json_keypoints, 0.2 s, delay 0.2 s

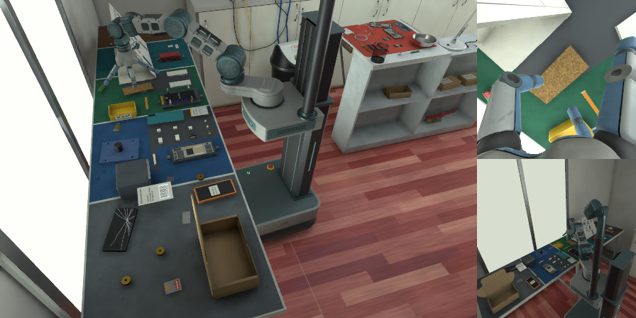R 627 -362 70, -1 1 -100, -8 100 1, 71, tips 0 -45 157, 124 0 138, 0 45 158, -124 0 138. Base. Camera 587 1129 933, -23 -66 -71, -95 33 0
{"arm": {"points": [627.9, -362.4, 189.5, 631.0, -407.1, 69.2, 623.3, -316.1, 69.8], "thumb": [0.0, -45.0, 157.4], "index": [124.3, 0.0, 137.8], "middle": [0.0, 45.3, 157.7], "ring": [-123.9, 0.0, 138.3]}, "base": [0.0, 0.0, 0.000]}

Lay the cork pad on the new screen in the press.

{"arm": {"points": [626.8, -366.2, 186.4, 631.1, -411.3, 66.2, 622.8, -320.4, 66.5], "thumb": [0.0, -45.1, 157.4], "index": [124.0, 0.0, 137.9], "middle": [0.0, 45.3, 157.6], "ring": [-123.8, 0.0, 137.6]}}
